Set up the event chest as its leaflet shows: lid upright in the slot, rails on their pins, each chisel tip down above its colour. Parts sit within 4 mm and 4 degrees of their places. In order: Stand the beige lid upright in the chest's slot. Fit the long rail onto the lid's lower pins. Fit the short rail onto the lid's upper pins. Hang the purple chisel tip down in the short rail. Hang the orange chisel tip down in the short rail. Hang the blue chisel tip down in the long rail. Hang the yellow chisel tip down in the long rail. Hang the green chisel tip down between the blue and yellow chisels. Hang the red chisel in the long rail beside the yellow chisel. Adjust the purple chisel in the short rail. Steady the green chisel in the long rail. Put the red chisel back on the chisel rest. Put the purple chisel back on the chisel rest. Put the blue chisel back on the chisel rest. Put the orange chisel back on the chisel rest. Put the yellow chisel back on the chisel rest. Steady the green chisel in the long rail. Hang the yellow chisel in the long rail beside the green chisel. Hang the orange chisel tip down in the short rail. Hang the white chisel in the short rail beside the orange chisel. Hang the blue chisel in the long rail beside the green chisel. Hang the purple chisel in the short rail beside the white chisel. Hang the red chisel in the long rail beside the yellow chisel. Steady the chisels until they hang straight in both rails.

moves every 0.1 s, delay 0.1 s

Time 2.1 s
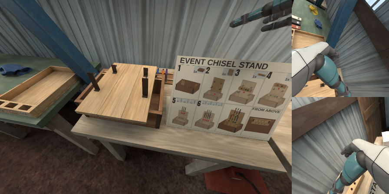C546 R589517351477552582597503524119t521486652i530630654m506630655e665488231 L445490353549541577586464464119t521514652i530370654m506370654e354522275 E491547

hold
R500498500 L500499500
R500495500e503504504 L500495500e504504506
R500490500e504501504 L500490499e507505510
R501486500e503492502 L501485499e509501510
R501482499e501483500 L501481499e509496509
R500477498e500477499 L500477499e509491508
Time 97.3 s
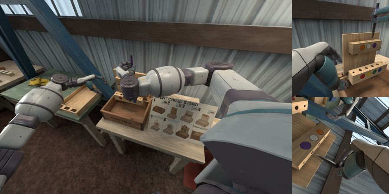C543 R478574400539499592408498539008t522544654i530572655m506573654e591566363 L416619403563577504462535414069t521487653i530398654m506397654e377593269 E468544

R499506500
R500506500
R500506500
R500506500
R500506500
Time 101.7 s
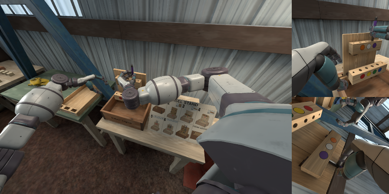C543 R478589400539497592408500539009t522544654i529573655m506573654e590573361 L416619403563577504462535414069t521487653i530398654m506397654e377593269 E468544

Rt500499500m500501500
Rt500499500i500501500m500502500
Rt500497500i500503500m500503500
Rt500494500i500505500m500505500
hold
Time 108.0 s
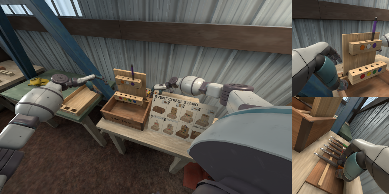C543 R527675442476597508409475532017t522540653i530576654m506577654e615585343 L416619403563577504462535414069t521487653i530398654m506397654e377593269 E468544

Rt500504500i500496500m500495500
Rt500499500i500496500m501500500
Rt500501500i501500500m500499500
Rt500507498i500497499m500498499
Rt501514496i500494497m500496498
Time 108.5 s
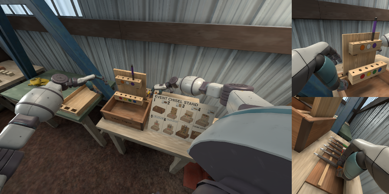C543 R527675442476597508409475532011t522542653i530573655m506573655e615585343 L416619403563577504462535414069t521487653i530398654m506397654e377593269 E468544

Rt501517494i499491496m500495497
Rm500494498
Ri500491497
Rt502514496i500490497
hold
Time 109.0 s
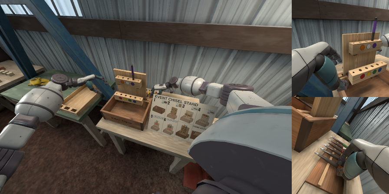C543 R527675442476597508409475532007t522545652i530573654m505572655e615585343 L416619403563577504462535414069t521487653i530398654m506397654e377593269 E468544

Rt501513496i500491497
R500496500t501511497i500493498m501496498
R501491500t501509497i500494498
R501482500501500500500t500508497
R502472499t500507498i500495499m500497499
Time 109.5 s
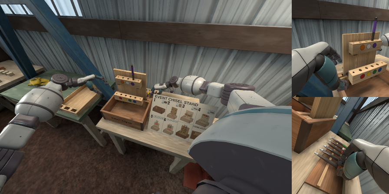C543 R527673442476597508409475532008t522544653i530572654m506572654e616585343 L416619403563577504462535414069t521487653i530398654m506397654e377593269 E468544

R502459499502500500500e515475499
R502450499502500499500t500507498i500496499e517469498
R499442499503499499500e517468498
R497440498504499498500
R495438499505500498500t500507498
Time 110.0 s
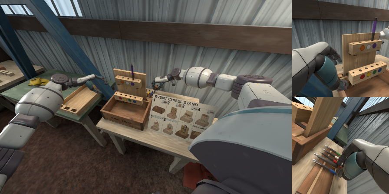C543 R527649442477597513408475531008t522544653i530572655m506572655e623572342 L416619403563577504462535414069t521487653i530398654m506397654e377593269 E468544

R492435500505500498500
R489436501506501498500
R486438500506501498500
R482439501507501498500t500506499e502481502
R478439501508502497500
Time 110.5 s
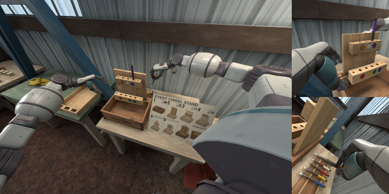C543 R522618442482596523408475530008t522543653i530572655m506572655e629560340 L416619403563577504462535414069t521487653i530398654m506397654e377593269 E468544

R475441500509502497500
R472443499510503496500
R469444498511503496500
R466445496512503496500
R463448492513503495500
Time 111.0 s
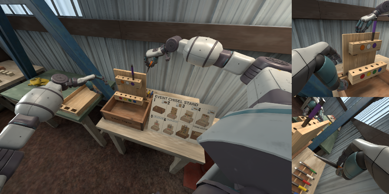C543 R509588442490591540407477530008t522543654i530572654m506572655e626554344 L416619403563577504462535414069t521487653i530398654m506397654e377593269 E468544

R462451489515503493500e480493516
R459454483518502492500
R458458477519502491500
R457467469521502489500
R456473463523501488500
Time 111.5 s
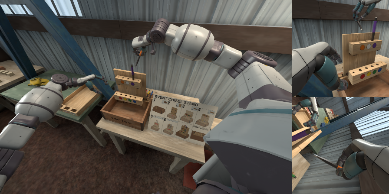C543 R489565436503577564406481528008t522543654i530572654m506572655e616552352 L416619403563577504462535414069t521487653i530398654m506397654e377593269 E468544

R456483457524501487500e465503519
R457492453524501487500e460505520
R458502451524501487500e456510519
R460513452524501487500e453516518
R464517458524501487500e453518515
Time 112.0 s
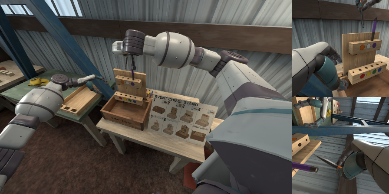C543 R468558415518542589403492524008t522543654i530572654m506572655e597554362 L416620403563577504462535414069t521487653i530398654m506397654e377593269 E468544

R470521466524502488500e457520511
R480523480521502490500e468520507
R489521492517502493500e481517503
R497520503511501495500e494513499
R501515509507500497500e502508498
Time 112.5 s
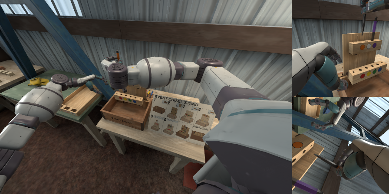C543 R457568404525503597403500525008t522543654i530572654m506572655e579565367 L416620403563577504462535414069t521487653i530398654m506397654e377593269 E468544

R504509511e505503497
R504510508e505503498
R501502504e502500499
hold
R500500500500500500500
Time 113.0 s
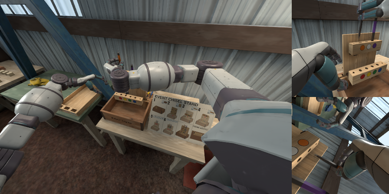C543 R458571407525500597403501525008t522543654i530572654m506572655e581566366 L416619403563577504462535414069t521487653i530398654m506397654e377593269 E468544

hold
R500500500
R500501500
R500502499498500500500
R500504498497500500500
R499504498496501500500
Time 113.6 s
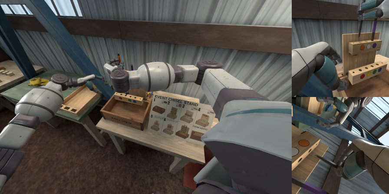C543 R458571407525501597403501525008t522543654i530572654m506572655e581566366 L416619403563577504462535414069t521487653i530398654m506397654e377593269 E468544

R499505498496501500500
R499503499497500500500
hold
hold
hold
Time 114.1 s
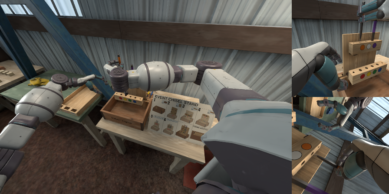C543 R458574407526507596403502525008t522543654i530572654m506572655e580566366 L416619403563577504462535414069t521487653i530398654m506397654e377593269 E468544

R500501500
R500502500499500499500
R500503500
R501503500
R501505500
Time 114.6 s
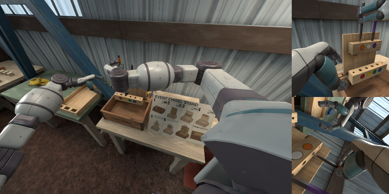C543 R458574407526507596403503525008t522543654i530572654m506572655e580566366 L416619403563577504462535414069t521487653i530398654m506397654e377593269 E468544

R500506500
R500506500
R500506500
R500506500
R500506500
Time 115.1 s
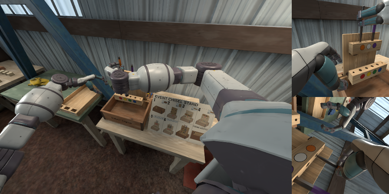C543 R458577407526507596403503525008t522543654i530572654m506572655e580568366 L416619403563577504462535414069t521487653i530398654m506397654e377593269 E468544

R500506500
R500506500
R500506500
R500506500e500499500
R500505501
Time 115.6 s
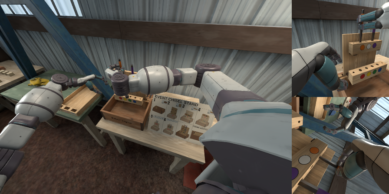C543 R458581407526507596403503525008t522543654i530572654m506572655e580570365 L416619403563577504462535414069t521487653i530398654m506397654e377593269 E468544

R500505501
R501506500499500500500
R500507500
R500506500
R500506500
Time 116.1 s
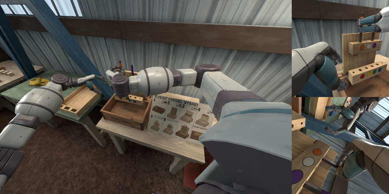C543 R458584407526508596403503525008t522543654i530572654m506572655e580570365 L416619403563577504462535414069t521487653i530398654m506397654e377593269 E468544

R500506500
R500505500
R500504500
hold
hold
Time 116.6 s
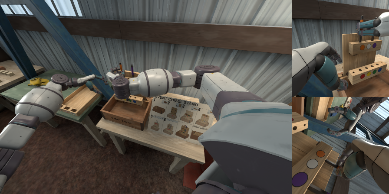C543 R458587407526508596403504525008t522543654i530572654m506572655e580571365 L416619403563577504462535414069t521487653i530398654m506397654e377593269 E468544

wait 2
R500500499t501507498i499497499m500498499
hold
R501501499
R501501499
R501501499
R500501499
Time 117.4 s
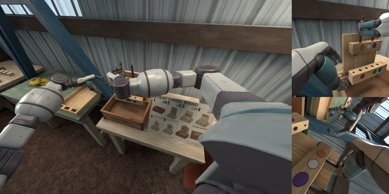C543 R458587407526508596403503525008t522544653i529572655m506572654e581572365 L416619403563577504462535414069t521487653i530398654m506397654e377593269 E468544

R500501499t500505498i500497499m500499499
Rt500502500i500499500m500499500
Rt500499500i500501500m500501500
hold
Rt500499500i500501500m500501500
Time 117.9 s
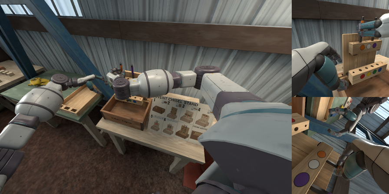C543 R458587407526508596403503525010t522543654i529573655m506572655e581572365 L416619403563577504462535414069t521487653i530398654m506397654e377593269 E468544

Rt500499500i500501500m500501500
Rt500497500i500503500m500503500
Rt500494500i500506500m500507500
hold
Rt499497500
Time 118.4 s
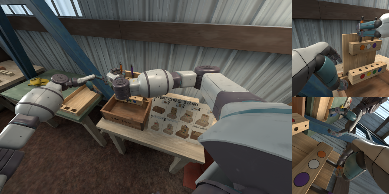C543 R458587407526508596403503525017t522539654i529577655m506576654e581572365 L416619403563577504462535414069t521487653i530398654m506397654e377593269 E468544

hold
hold
hold
R499500498
R499499494
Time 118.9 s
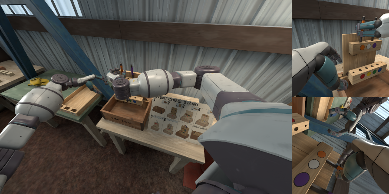C543 R458587407526508596403503525023t521536654i529580655m506580655e581572365 L416619403563577504462535414069t521487653i530398654m506397654e377593269 E468544

R497498488499499500500
R496496483498498500500t500502500i500498500m500498500
R497492479496497501500t500504499m500499499
R499485478493495501500t500508498i500496499m500498499e506488502
R505473484489492502500t500501500i500499500m500499500e518477500
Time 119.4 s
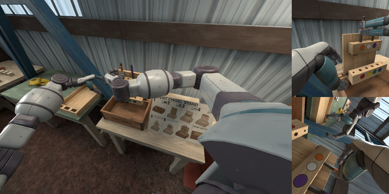C543 R457586400523511597403504523020t521538653i529578655m506579654e580572365 L416619403563577504462535414069t521487653i530398654m506397654e377593269 E468544

R511461493485490504500m500499501e531469497
R519454503482490506500t500497501e543464492
R525453512480491508500e550463486
R530460522479492509500e555467480
R534471528479493510500e556474475
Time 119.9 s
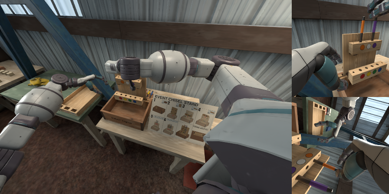C543 R462569397507536593400500507018t521539653i529578655m506578655e596557362 L416619403563577504462535414069t521487653i530398654m506397654e377593269 E468544

R538490534478495510500e552483473
R540503538478497510500e547489473
R541517540478498510500e541493473
R542526539479499509500
R543533537480501508500
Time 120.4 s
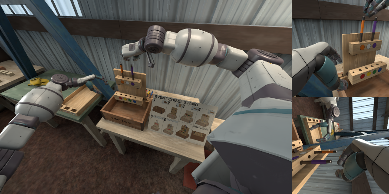C543 R480566412491567573401485502018t521539653i529577655m506578655e620549349 L416620403563577504462535414069t521487653i530398654m506397654e377593269 E468544

R542538535482502507500
R540542532483502506500
R539543530485502505500
R537546528485503504500
R535549527486503503500
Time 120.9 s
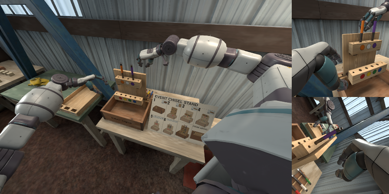C543 R500586428483585550404474511018t521539653i529577655m506578655e630550341 L416619403563577504462535414069t521487653i530398654m506397654e377593269 E468544

R531551524487503503500
R528553522488503503500
R523556519488503502500e493511505
R519559518489503502500e489514508
R514561515490503502500e486519509
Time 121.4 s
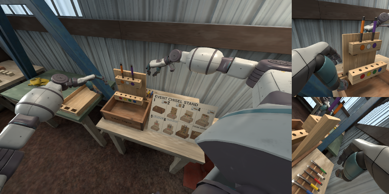C543 R516613439480593530406473522018t521539653i529577655m506578655e630555341 L416619403563577504462535414069t521487653i530398654m506397654e377593269 E468544

R511563513490503502500e484524509
R506562510491502502500e481526510
R503563508492502501500e479528510
R499561506494502501500e478529510
R497556505495502501500
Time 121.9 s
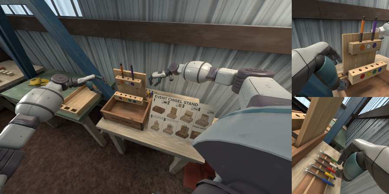C543 R521644444477596514408474530018t521539653i529577655m506578655e621567346 L416620404563577504462535414069t521487653i530398654m506397654e377593269 E468544

R496547504497501500500
R496536502498501500500
R497523501
R499515500
R500506501
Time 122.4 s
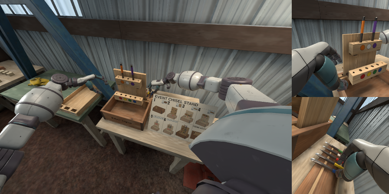C543 R519666446476597508409475534018t521539653i529577655m506578655e612579348 L416619403563577504462535414069t521487653i530398654m506397654e377593269 E468544

hold
hold
hold
R499503499
R498506497500499500500
R497510496
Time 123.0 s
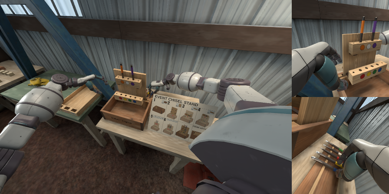C543 R519668446476597509409475534018t521539653i529577655m506578655e611581348 L416619403563577504462535414069t521487653i530398654m506397654e377593269 E468544

R497512497
R497512499
R497510500e495504502
R498507501e496502502
R498505500e497502501
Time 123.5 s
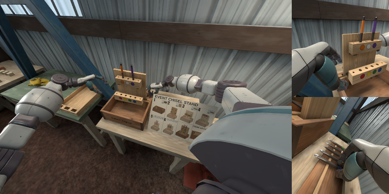C543 R518673445476597508409475533018t521539653i529577655m506578655e609584348 L416619403563577504462535414069t521487653i530398654m506397654e377593269 E468544

Re498502500
hold
hold
R500501500500499500500t500502500i500498500m500498500
Rt500505500i500494500m500494500
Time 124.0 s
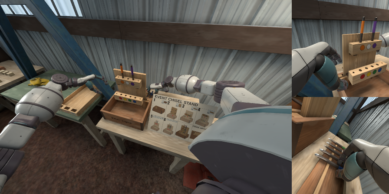C543 R517675445476597509409475533018t521539653i529577655m506578655e608584348 L416619404563577504462535414069t521487653i530398654m506397654e377593269 E468544

Rt500505500
R500500500t500505500i500494500m500494500
Rt500503499i500497499m500498499
Rt501509497i500494498m500497498
Rt501515495i500491496m500496497
